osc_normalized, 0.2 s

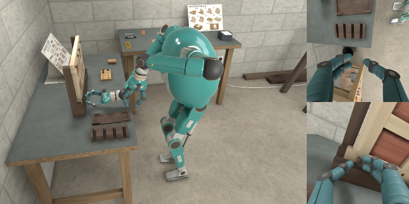R 641 53 850, 100 -3 -5, 0 -90 44, 20, tips 0 -19 145, 12 19 146, -12 18 146. L 392 395 1021, 28 0 -96, -96 3 -28, 27, tips 0 23 146, 12 -22 147, -12 -22 147. Base. Camera 481 1363 1703, -16 -80 -57, -98 19 1

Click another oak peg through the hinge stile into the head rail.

[-0.034, -0.046, 0.019, 0.000, 0.000, 0.000, 0.68, 0.000, 0.005, 0.006, 0.000, 0.000, 0.000, 0.000, -0.008, 0.006, 0.000, 0.000, 0.000, 0.000, 0.000, 0.000, 0.56, 0.000, 0.000, 0.000, 0.000, 0.000, 0.000, 0.000, 0.000, 0.000, 0.000, 0.000, 0.000]
